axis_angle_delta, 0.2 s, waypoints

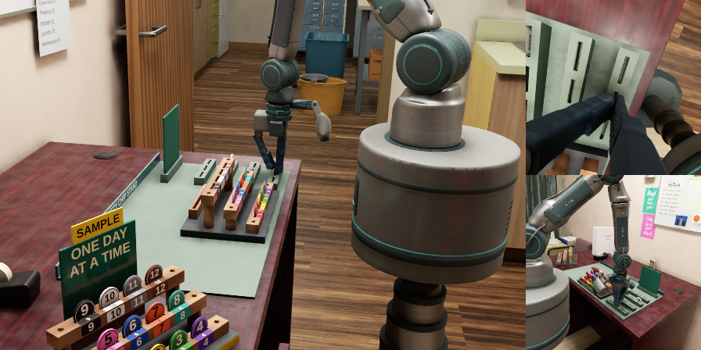R 399 -119 40, 0 0 -100, -99 -17 0, 2. Base. Camera -34 1436 616, 27 -90 -35, -95 -30 3

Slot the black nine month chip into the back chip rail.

position: 0.1 0.0 0.0; rotation: -0.20 -0.96 -0.22 0.2; gripper: 0.0
base: 0.0 0.0 0.0
